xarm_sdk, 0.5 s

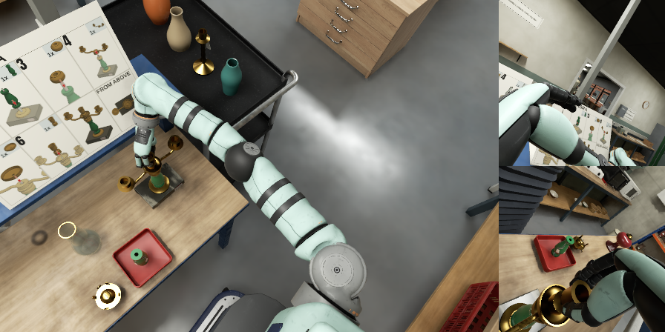R 574 -234 1087, 0 0 -100, -33 94 0, 18, tips 13 23 104, 21 53 106, 5 53 105. L 432 229 1434, -3 -100 -6, -96 4 -27, 81, tips 13 10 103, 18 -89 104, 3 -89 105. Base. Camera 188 -22 1952, 17 -39 -91, -80 -59 11
right.set_servo_cartesian([574.3, -234.4, 1086.6, 180.0, -0.1, -160.8])
right.set_gripper_position(185)
right.move_thumb(13.0, 22.7, 104.5)
right.move_index(20.6, 52.9, 105.6)
right.move_middle(5.5, 52.9, 105.0)
left.set_servo_cartesian([432.3, 228.8, 1434.0, -103.1, -73.9, -168.9])
left.set_gripper_position(850)
left.move_thumb(12.7, 10.3, 103.3)
left.move_index(17.8, -89.0, 104.3)
left.move_middle(3.4, -89.5, 105.3)
base.move(0.0, 0.0, 0.0)

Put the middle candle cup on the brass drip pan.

right.set_servo_cartesian([574.4, -234.7, 1084.1, 179.6, 0.2, -162.5])
right.set_gripper_position(32)
right.move_thumb(14.7, 40.3, 99.4)
right.move_index(18.6, 42.9, 102.5)
right.move_middle(5.1, 44.8, 101.8)
left.set_servo_cartesian([432.4, 228.9, 1434.0, -103.2, -73.9, -168.8])
base.move(-0.1, 0.0, 0.0)
